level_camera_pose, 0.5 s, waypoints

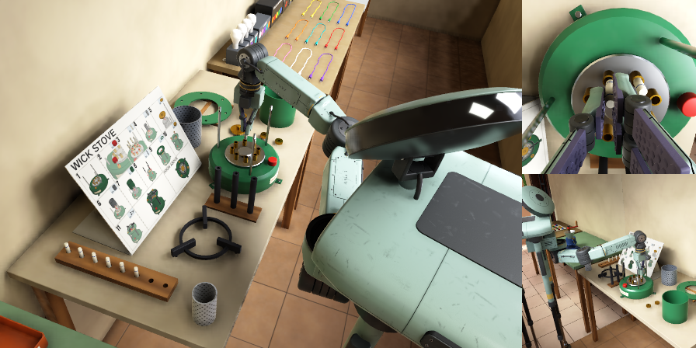R 33 804 1107, 0 100 0, 95 0 -30, 6. Base. Camera 959, 7 67 74, 99 -10 0
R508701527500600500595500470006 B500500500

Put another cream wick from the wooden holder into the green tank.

R508703527500600500595500470000
